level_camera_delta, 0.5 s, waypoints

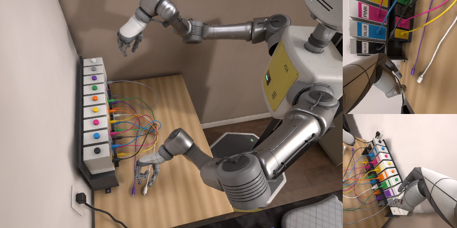R -148 583 769, -18 97 18, -73 -1 -68, 12, tips 15 31 134, 16 71 136, 7 47 80, -11 43 71. L -67 880 326, -13 74 -66, 98 -1 -20, 12, tips 15 -31 134, 16 -71 135, 7 -47 80, -11 -43 71. Base. Camera 966, 4 79 61, 100 -4 0

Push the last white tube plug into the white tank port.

R501499500500500500501t500500500i500500500m500500500r500500500 L500511500497499501501t500500500i500500500m500500500r500500500 B500500500
